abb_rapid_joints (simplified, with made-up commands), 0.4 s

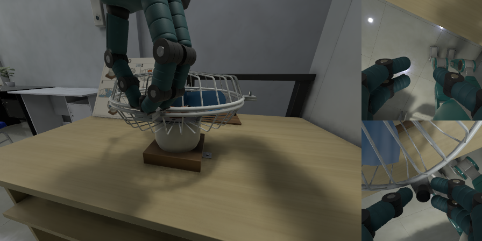R joints 135 43 -86 120 -71 77 55, 342 11 171, 0 0 -100, -66 -75 0, 20, tips 0 -19 145, 12 18 147, -12 18 146. L joints 122 94 -58 127 -56 104 -22, 351 254 294, 0 0 -100, 1 -100 0, 25, tips 0 22 145, 12 -21 146, -12 -21 146. Torso joints 387. Base. Camera 188 -11 196, 93 -11 -34, -12 -99 0
T_ROB_R: MoveAbsJ [135.4,43.4,-86.0,120.2,-71.0,76.8,54.5], v10, fine, tool0;
T_ROB_R: g_MoveTo 20.1;
T_ROB_R: Set_thumb [0.0,-19.1,145.4];
T_ROB_R: Set_index [11.5,18.2,146.9];
T_ROB_R: Set_middle [-11.5,18.0,146.4];
T_ROB_L: MoveAbsJ [121.6,93.7,-58.1,127.3,-56.5,104.3,-21.6], v10, fine, tool0;
T_ROB_L: g_MoveTo 25.4;
T_ROB_L: Set_thumb [0.0,21.8,145.2];
T_ROB_L: Set_index [11.5,-20.7,146.1];
T_ROB_L: Set_middle [-11.5,-20.7,146.1];
Set_torso [386.8];
Set_base [0.0,0.0,0.0];

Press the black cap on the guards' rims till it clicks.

T_ROB_R: MoveAbsJ [136.1,43.8,-85.1,119.8,-69.7,77.8,54.0], v30, fine, tool0;
T_ROB_R: g_MoveTo 19.9;
T_ROB_R: Set_thumb [0.0,-18.8,145.4];
T_ROB_R: Set_index [11.5,18.1,146.9];
T_ROB_R: Set_middle [-11.5,18.4,146.3];
T_ROB_L: g_MoveTo 25.5;
T_ROB_L: Set_thumb [0.0,21.1,145.8];
T_ROB_L: Set_index [11.5,-20.8,146.0];
T_ROB_L: Set_middle [-11.5,-20.8,146.1];
Set_base [0.0,0.1,0.0];
